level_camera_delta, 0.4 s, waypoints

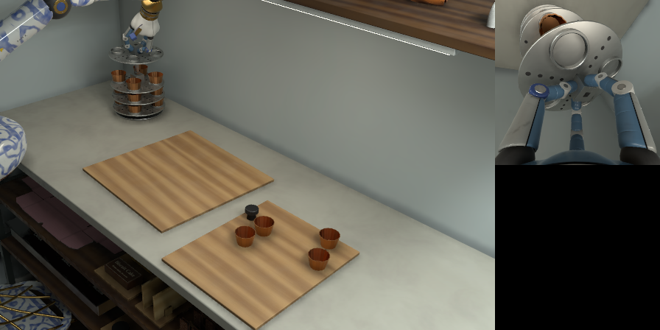R -340 682 1920, -32 88 35, -60 -47 65, 21, tips 0 -9 143, 21 9 145, -22 10 145. Base. Camera 917, 2 50 86, 100 -4 0

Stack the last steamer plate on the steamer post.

R499507499499501499485t500510495i461491474m539489474 B500500500
